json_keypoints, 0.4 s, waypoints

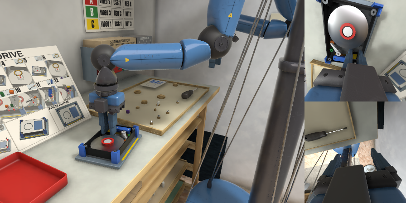R 220 -226 152, 0 0 -100, -6 -100 0, 94. L 373 447 36, 1 0 -100, 98 22 1, 19. Base. Camera -31 899 360, 45 -82 -36, -87 -49 2
{"right": {"points": [220.4, -225.5, 272.4, 223.5, -169.0, 152.3, 217.0, -282.8, 152.6]}, "left": {"points": [372.4, 446.6, 155.9, 392.0, 451.1, 36.1, 354.1, 442.5, 35.8]}, "base": [0.0, 0.0, 0.000]}

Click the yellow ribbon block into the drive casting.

{"right": {"points": [220.5, -225.5, 272.5, 223.6, -168.9, 152.3, 217.1, -282.8, 152.7]}, "left": {"points": [373.6, 446.8, 161.7, 383.9, 449.0, 41.7, 364.4, 444.6, 41.6]}, "base": [0.2, -0.1, 0.000]}
